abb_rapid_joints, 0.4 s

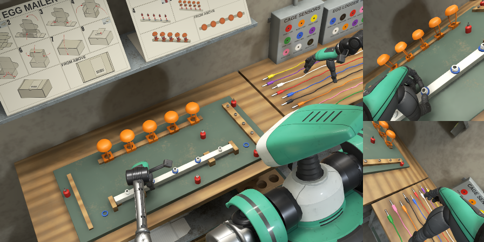R joints 117 92 -70 104 103 -80 -8, 496 -420 183, 1 1 -100, 93 38 1, 96, tips 15 -12 123, 21 106 124, 4 106 125, -13 107 122, -28 104 102. L joints 82 95 -58 118 94 -55 15, 513 346 54, -2 -16 -99, -98 20 -1, 8, tips 17 -30 107, 18 -62 108, 6 -45 63, -10 -43 55, -22 -42 51. Torso joints 110. Base. Camera -400 635 1306, 63 -31 -71, -51 -86 -9
T_ROB_R: MoveAbsJ [116.7,92.0,-69.7,103.9,102.6,-80.5,-7.6], vmax, fine, tool0;
T_ROB_R: g_MoveTo 96.0;
T_ROB_R: Set_thumb [15.0,-12.1,123.1];
T_ROB_R: Set_index [21.1,105.7,124.2];
T_ROB_R: Set_middle [4.0,106.4,125.3];
T_ROB_R: Set_ring [-12.5,106.7,121.6];
T_ROB_R: Set_little [-28.2,104.4,102.2];
T_ROB_L: MoveAbsJ [81.6,95.1,-58.4,117.5,94.4,-54.8,14.6], vmax, fine, tool0;
T_ROB_L: g_MoveTo 7.8;
T_ROB_L: Set_thumb [17.5,-30.3,107.0];
T_ROB_L: Set_index [17.8,-61.7,108.5];
T_ROB_L: Set_middle [6.3,-44.6,63.0];
T_ROB_L: Set_ring [-10.1,-43.1,55.5];
T_ROB_L: Set_little [-22.1,-42.0,50.6];
Set_torso [110.1];
Set_base [0.0,0.0,0.0];

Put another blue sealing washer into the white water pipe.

T_ROB_R: Set_thumb [14.9,-12.0,123.1];
T_ROB_R: Set_index [21.1,105.6,124.2];
T_ROB_R: Set_ring [-12.6,106.7,121.6];
T_ROB_R: Set_little [-28.2,104.3,102.2];
T_ROB_L: MoveAbsJ [81.5,95.1,-58.5,117.5,94.5,-54.6,14.6], vmax, fine, tool0;
T_ROB_L: g_MoveTo 9.4;
T_ROB_L: Set_thumb [17.6,-28.8,106.9];
T_ROB_L: Set_index [17.8,-63.2,108.5];
T_ROB_L: Set_ring [-10.2,-43.4,55.4];
T_ROB_L: Set_little [-21.3,-41.2,51.1];
